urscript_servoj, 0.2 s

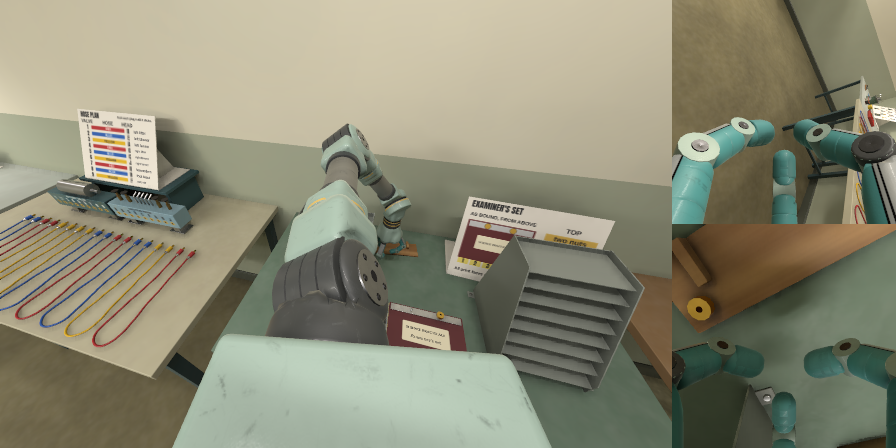R joints -37 94 -91 82 -94 -46 92, -122 -673 60, 0 0 -100, -50 87 0, 31, tips 0 -24 132, 20 12 132, -21 12 132. L joints -6 49 -32 129 -11 -61 -93, 462 286 162, 94 0 -34, 34 0 94, 17, tips 0 17 147, 14 -9 147, -15 -8 147. Torso joints 483. Base. Head -86 42. Camera 28 -85 726, 5 -74 -67, -100 -7 0
servoj([-0.6455, 1.6458, -1.5814, 1.4269, -1.6401, -0.8027, 1.6065]) # right
rq_move(199) # right
set_thumb([0.000, -0.024, 0.132]) # right
set_index([0.020, 0.012, 0.132]) # right
set_middle([-0.021, 0.012, 0.132]) # right
servoj([-0.1049, 0.8567, -0.5516, 2.2530, -0.1861, -1.0603, -1.6201]) # left
rq_move(224) # left
set_thumb([0.000, 0.017, 0.147]) # left
set_index([0.014, -0.009, 0.147]) # left
set_middle([-0.015, -0.008, 0.147]) # left
set_torso([0.483])
set_base([0.000, 0.000, 0.0000])
set_head([-1.4988, 0.7314])

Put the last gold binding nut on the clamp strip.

servoj([-0.6218, 1.6155, -1.4965, 1.2261, -1.9212, -0.7655, 1.9095]) # right
set_middle([-0.020, 0.012, 0.132]) # right
rq_move(225) # left
set_thumb([0.000, 0.017, 0.146]) # left
set_base([0.000, 0.000, 0.0002])
